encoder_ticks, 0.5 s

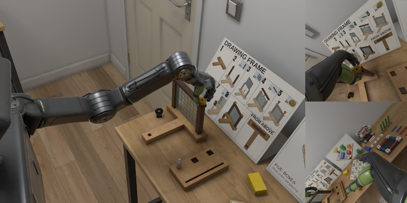R joints 9 72 9 131 -114 56 -68, 469 -267 349, 46 81 -37, 78 -57 -27, 96, tips 15 -12 123, 21 106 124, 4 106 125, -13 107 122, -28 104 102. L joints 58 19 -19 68 13 -89 28, 668 296 198, 0 -1 -100, -93 -36 1, 30, tips 17 -25 124, 24 -68 125, 6 -73 126, -9 -41 57, -22 -40 52. Torso joints 443. Base. Camera 199 -535 1052, 24 70 -68, 94 -33 -1
2149,2869,2155,3534,753,2682,1269,96,15,-12,123,21,106,124,4,106,125,-13,107,122,-28,104,102,2713,2265,1829,2826,2194,1040,2362,30,17,-25,124,24,-68,125,6,-73,126,-9,-41,57,-22,-40,52,443,0,0,2048

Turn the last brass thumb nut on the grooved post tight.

2149,2869,2156,3536,752,2683,1270,96,15,-12,123,21,106,124,4,106,125,-13,107,122,-28,104,102,2823,2131,1804,2592,1907,888,2835,23,15,-28,124,23,-65,125,7,-68,125,-10,-40,66,-21,-39,60,443,0,0,2048
